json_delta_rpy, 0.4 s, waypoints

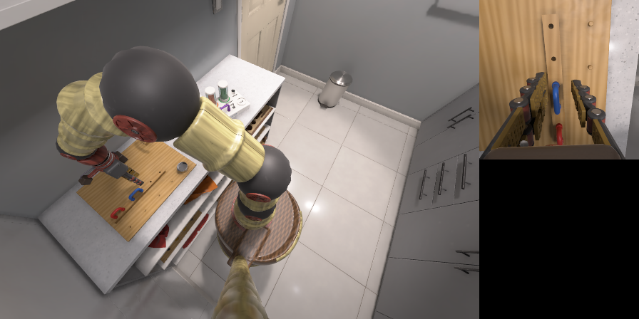R 508 180 129, -1 -1 -100, -100 3 1, 34. Base. Camera 11 141 795, 25 -38 -89, -83 -55 0

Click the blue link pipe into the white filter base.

{"arm": {"position": {"x": 5.0, "y": 56.9, "z": -17.6}, "rotation": {"roll": 0.6, "pitch": -0.1, "yaw": 1.7}}, "base": {"forward": 0.0, "left": -0.5, "turn_left": 0.0}}
